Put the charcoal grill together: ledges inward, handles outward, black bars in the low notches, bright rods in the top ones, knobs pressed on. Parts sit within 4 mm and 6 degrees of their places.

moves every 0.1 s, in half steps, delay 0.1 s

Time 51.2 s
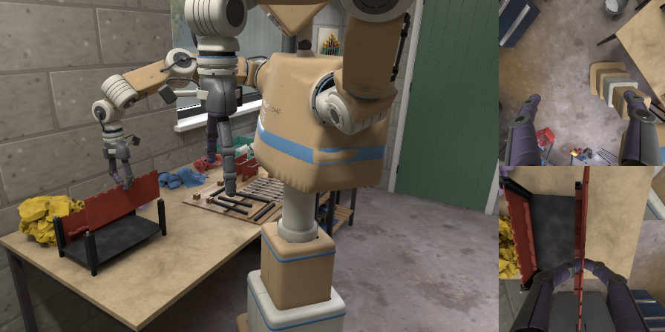C520 R406610503507600502583495445000t500494645i500506646e449525532 L490552388500600500470500596126t500575646i500426647e544481378

R506500506
R506496504
hold
hold
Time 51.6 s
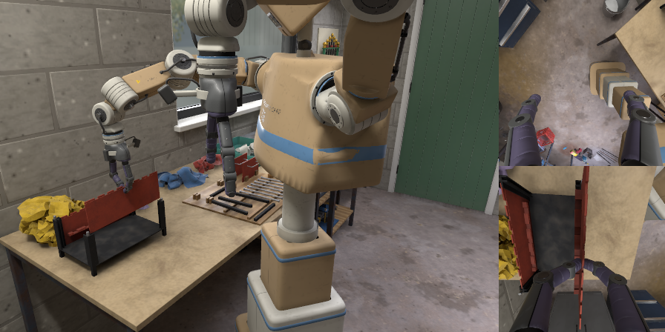C520 R406611503507600502583495445000t500494645i500506646e449525532 L490552388500600500470500596126t500575646i500426647e544481378

hold
R506492506498500500500
hold
R506494506498500500500
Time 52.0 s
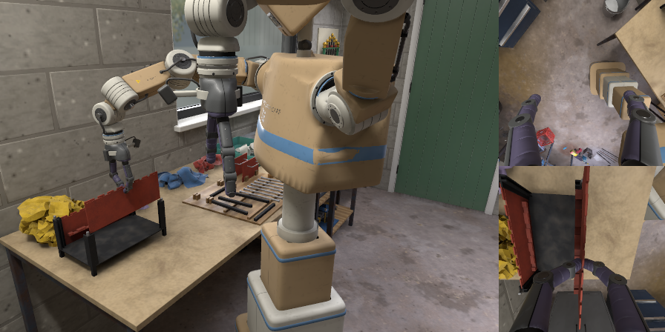C520 R406611504507600501583495445000t500494645i500506646e448525533 L490552388500600500470500596126t500575646i500426647e544481378

R506498504
R506502502
R504502502
R504502504498500500500
